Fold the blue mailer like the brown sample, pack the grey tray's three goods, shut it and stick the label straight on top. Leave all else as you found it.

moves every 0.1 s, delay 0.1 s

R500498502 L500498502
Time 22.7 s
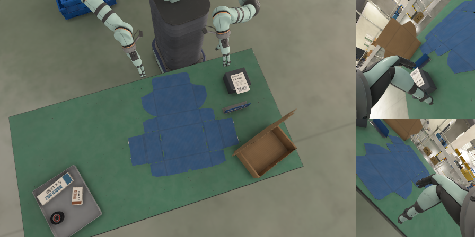C577 R451767383500600500539500408081t513490603i518589604m503590605e394693452 L555757392500600500461500592081t513510603i518411604m503410605e595748458

B501497499
B503491497
B506482495
B509472492
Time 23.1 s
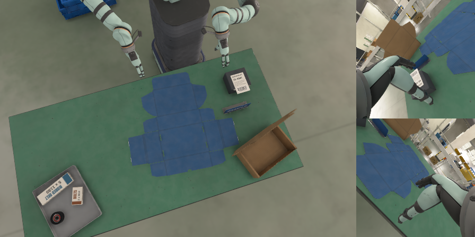C577 R448767382500600500539500408081t513490603i518589604m503590605e390693451 L551757390500600500461500592081t513510603i518411604m503410605e591748454

B512464489
R496501498 B515456487
L498499500 B517450485
B518444483
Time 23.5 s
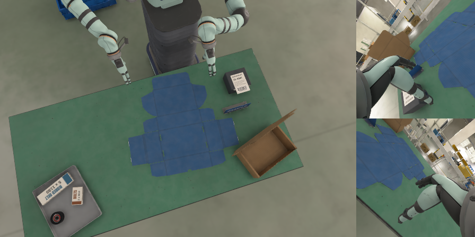C577 R427767370500600500535500406081t513490603i518589604m503590605e373693442 L531757374500600500465500594081t513510603i518411604m503410605e574748438

B519440482
B520437481
B520436481
B521435481
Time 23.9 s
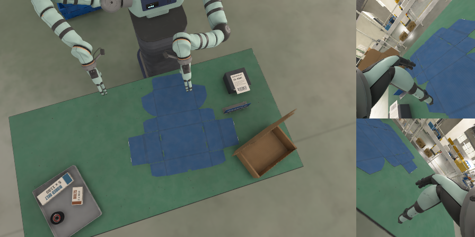C577 R397767356500600500530500405081t513490603i518589604m503590605e347693431 L501757354500600500470500596081t513510603i518411604m503410605e547748416

B521436481
B519439482
B518444483
B517449485
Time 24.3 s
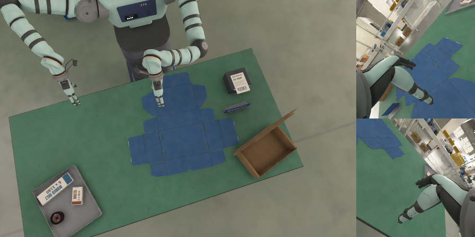C577 R366768344500600500524500403081t513490603i518589604m503590605e321693422 L469757336500600500476500597081t513510603i518411604m503410605e520748395

B515455487
B512463489
B509471491
B507480493
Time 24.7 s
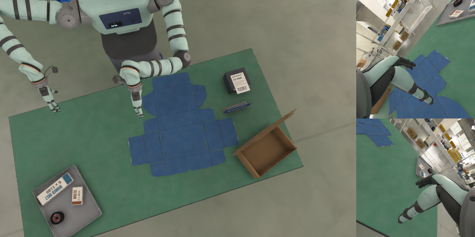C577 R348768338500600500521500402081t513490603i518589604m503590605e307693417 L451757327500600500479500598081t513510603i518411604m503410605e506748385

B504489496
hold
L503498502
hold
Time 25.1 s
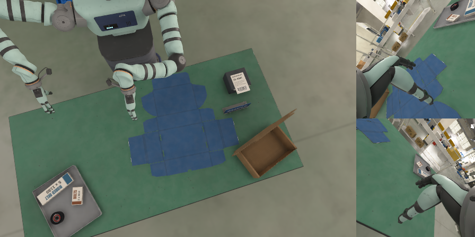C577 R344767337500600500520500402081t513490603i518589604m503590605e301693416 L447757324500600500480500598081t513510603i518411604m503410605e500748381

hold
hold
hold
hold
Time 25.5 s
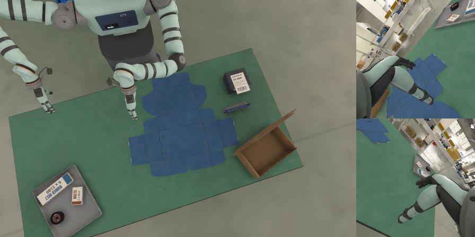C577 R344768336500600500520500402081t513490603i518589604m503590605e301693416 L447757324500600500480500598081t513510603i518411604m503410605e499748381

hold
R522501498498493499500t500502501i500498501m500498500 L522503504498505501500t500498501i500502501m500502500
R542505494497485497500t500507501i500493501m500492500 L542509506496511501500t500493501i500507501m500508500
R550506492497482496500t500511501i500489501m500488500 L550512506495513501500t500489501i500511501m500512500
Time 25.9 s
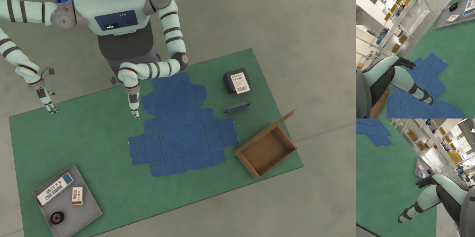C577 R352769335502600498531498405081t513493604i518586605m503587605e299699411 L455759325499600497488503599081t513507604i518414605m503413605e508753385

R551506491497482496500t500513500i500488500m500488500 L550512506495513502500t500487500i500512500m500512500
R549506491497483496500t500512500i500489500m500488500 L549511506496512502500t500488500i500511500m500512500
R548506492496483496500t500512500i500489500m500488500 L549510506496512501500t500488500i500511500m500512500e532519534
R549506493496482496500t500513500i500489500m500488500 L548510506495513501500t500487500i500512500m500512500e528518535
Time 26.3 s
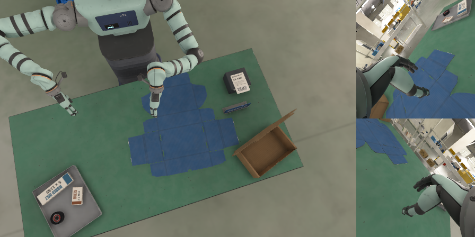C577 R374772330509599495554491417050t513508605i518570606m503571605e299720396 L477765327495599491507510599050t513492605i518429606m504429605e525762399

R549506493496482496500t500502500i500499500m500498500 L549511506495513501500t500498500i500501500m500502500e526515536
R549506492496483496500t501512498i500494499m500497499 L550512506496513501500t500488498i500506499m500503499e523512534
R549506491497483496500t500501500i500497500m500497500 L549512506496513501500t500499500i500503500m500503500e519510532
R549506492497482495500t500503500i500495500m500495500 L549512506495512501500t500497500i500505500m500505500e515509529
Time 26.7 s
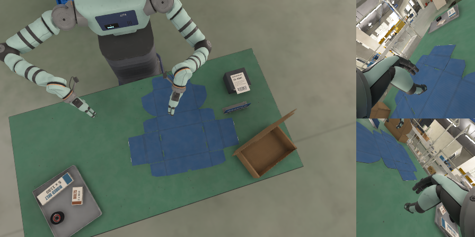C577 R396776326516599494574484435033t513518604i518563605m503565605e308736381 L498770329491598485526517595033t513482604i518437605m504436605e536768415

R549506492496482495500t500502500m500499500 L549511506495512501500t500498500m500501500e511506525
R548505492496483496500t501520495i500487497m500495498 L548511506495513501500t501481495i500512497m500505498e508504519
R548505492496483496500t500501500i500499500m500498500 L548511506495513501500t500499500i500501500m500502500e506502514
R548506491496483496500 L549512506495513500500e504500508
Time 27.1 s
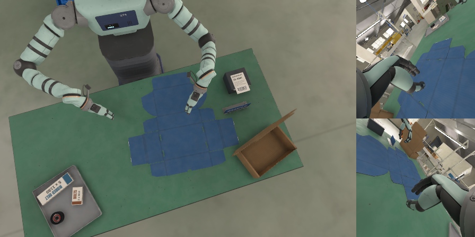C577 R418779322524597495588476458018t513527602i518555604m504560604e324747370 L519776331485597480543525587018t513473602i518445604m504440604e540770425

R547506491497483496500t499491502 L548511505495513500500t499509502m500499501e503497501
R547506491497483496500 L547511505496512501500e502494495
R547507491496483495500 L547511505496512501500i500499500
R547506491496483495500t500499500 L548511505495513500500t500501500
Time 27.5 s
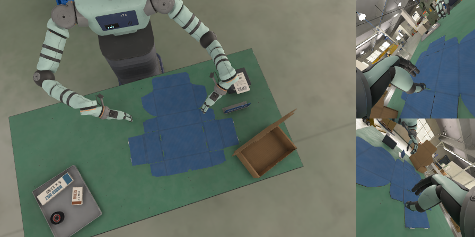C577 R440782318530595498594470484029t513519604i518560605m504560605e344754361 L541781333478595477558531575029t512482604i518440605m504439605e541767424

R544505492497485496500 L545510506496512500500
R526503495498491498500 L526505504498507500500
R507500499 L507500502499502499500
R497498501499500499500
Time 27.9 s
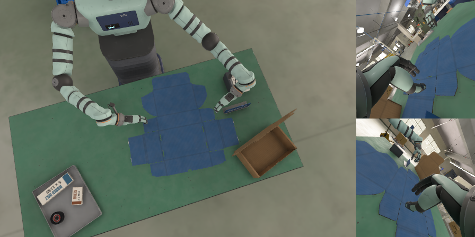C577 R453784315534594500594466499029t513518604i518560605m504560605e359756359 L554785333474593476566536567030t512482604i518439605m504439605e542761418

R496498501
hold
hold
hold
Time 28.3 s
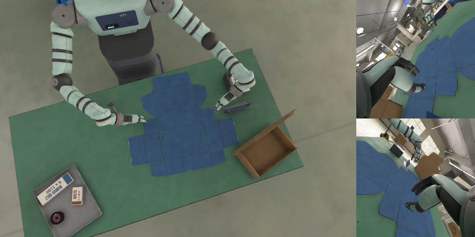C577 R452784315534594500594466499029t513518604i518560605m504560605e359757359 L553785334475594475566535567030t512482604i518439605m504439605e542761418

R498497501 L498497501
hold
hold
hold
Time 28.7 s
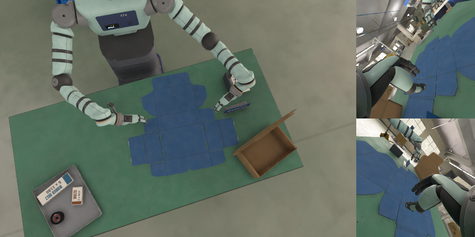C577 R452784315534594499594466499029t513518604i518560605m504560605e359757359 L553784334476594475566535567030t512482604i518439605m504439605e542761418

hold
R499502501 L498501501
R499510501e505519500 L498509501e501510498
R499517501501500500500e506533499 L499517501501500500500e504520499
R499518500e504535497 L499518500e506524500
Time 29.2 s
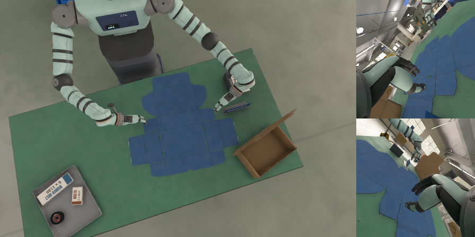C577 R452788315534594500594466499029t513518604i518560605m504560605e360764359 L553788334476594476566534567030t512482604i518439605m504439605e543766419

R499510499e502524497 L499510500e506517501
R499501502499500500500e501512498 L498501502499500500500e504507502
L498495503
R498496503
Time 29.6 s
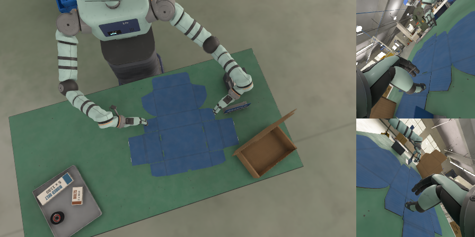C577 R452792315534594500594466499029t513518604i518560605m504560605e359771358 L553792333476594476566534567030t512482604i518439605m504439605e545771420

hold
L499499500
hold
Le505493502
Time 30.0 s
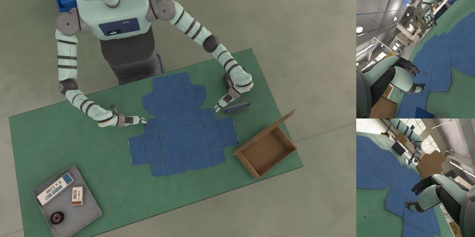C577 R452792315534594500594466499029t513518604i518560605m504560605e359771358 L553792334475594476566535567030t512482604i518439605m504439605e545770420

Le510485506
Le511481506
Le510480505
Le509480503
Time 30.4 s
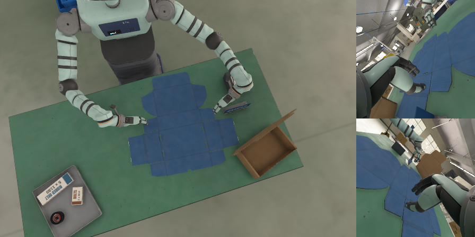C577 R452791315534594500594466499029t513518604i518560605m504560605e359771359 L553792334476594476566534567030t512482604i518439605m504439605e550763424

Le508480502
hold
Le501495498
hold
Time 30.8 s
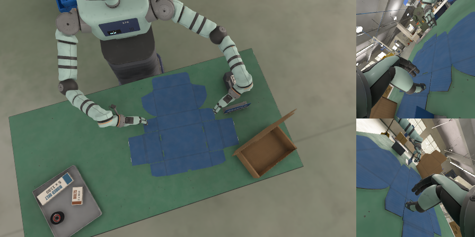C577 R452792315534594500594466499029t513518604i518560605m504560605e359771358 L553792334476594476566534567030t512482604i518439605m504439605e553757425

hold
hold
Re498492496
Re493483493
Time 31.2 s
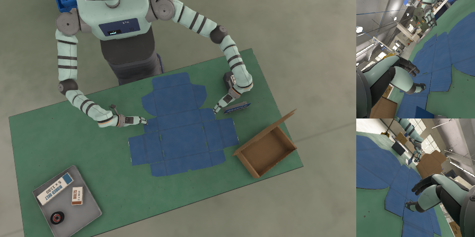C577 R452792315534594500594466499029t513518604i518560605m504560605e359771358 L553792334475594476566535567030t512482604i518439605m504439605e553757425

R499498501e492478491
Re494477492
Re497484495
hold
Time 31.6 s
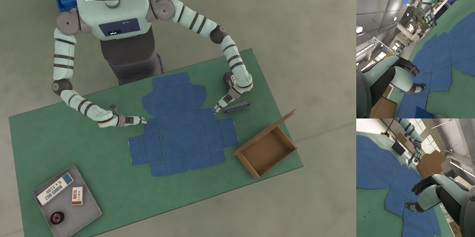C577 R452791315534594500594466499029t513518604i518560605m504560605e355760355 L553792334475594476566535567030t512482604i518439605m504439605e553757425

hold
hold
R499511500 L498510500
R499523500 L498522499499501499500e491518491
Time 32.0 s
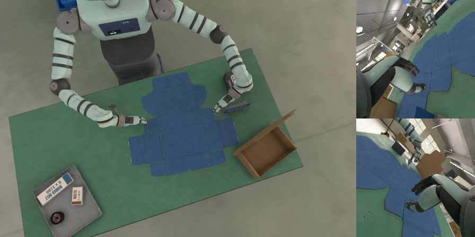C577 R452792315534594500594466499029t513518604i518560605m504560605e356761355 L553792334475594476566535567030t512482604i518439605m504439605e552758425

R499528499 L497526498
R499526499499500500500 L497525498
R499522501 L498521499
R499517501 L497516500
